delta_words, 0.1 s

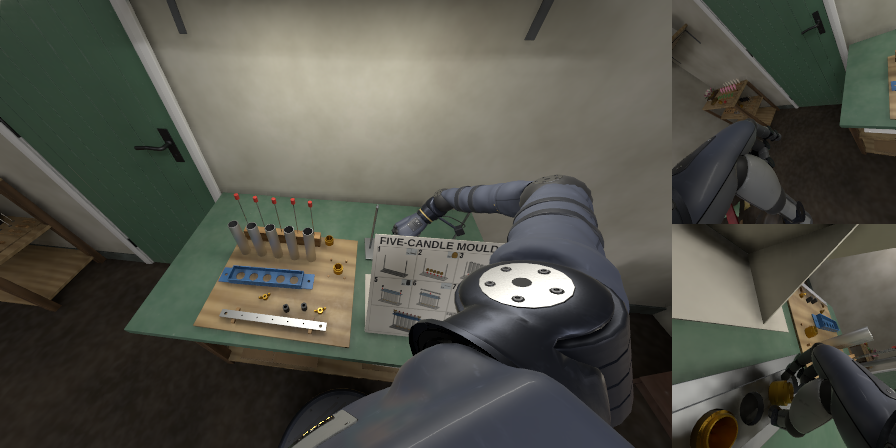R 230 652 504, -21 96 20, -79 -5 -61, 23, tips 14 22 124, 15 74 125, 7 45 62, -10 43 56, -22 42 51. L -580 227 -69, 0 100 0, 57 0 -82, 72, tips 15 12 123, 16 -105 124, 6 -43 74, -10 -40 66, -22 -39 60. Base. Head -35 47. Camera 690, 0 73 68, 100 0 0

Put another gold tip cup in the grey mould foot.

R right 1 up 6 away 1 tipaway 0 open 5t501496501i500500500m500499501r500500500l501499501 L away 1 close 1t500500500i500500500m500500500r500500500l500500500 B500500500
